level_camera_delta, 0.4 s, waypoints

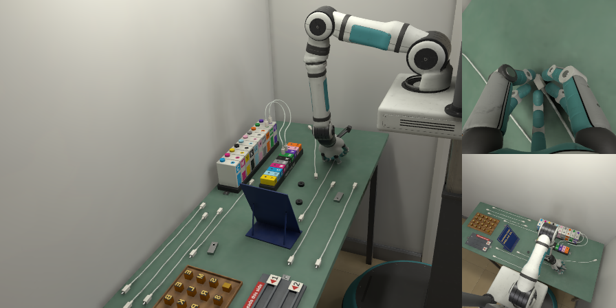R 357 955 1662, 32 77 55, -38 64 -67, 23, tips 0 -22 147, 20 -7 147, 12 14 145, -12 14 145, -21 -7 147. Base. Camera 1775, -5 48 88, 99 10 0

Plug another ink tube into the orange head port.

R501517499500500500503t500502500i497501499m500503502r500503502l502501500 B500500500
